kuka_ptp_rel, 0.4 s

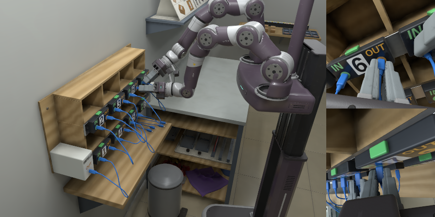R joints -3 17 63 70 -49 -26 85, 589 -90 305, 69 36 -63, -20 -74 -64, 12. L joints -27 50 39 81 18 -74 139, 604 -14 298, 98 -17 -12, -20 -77 -61, 12. Torso joints 952. Base. Camera 433 1262 902, 5 -87 -48, -100 -7 3

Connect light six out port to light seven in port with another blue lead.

R: PTP_REL {A1 0.11, A2 -0.15, A3 -0.02, A4 0.18, A5 -0.16, A6 -0.17, A7 0.02}
R: GRIP(25.6)
L: PTP_REL {A1 -0.08, A2 -0.17, A3 0.08, A4 0.17, A5 0.00, A6 -0.06, A7 0.00}
L: GRIP(29.8)
SET_base({forward -0.3, left 0.1, turn_left 0.01})
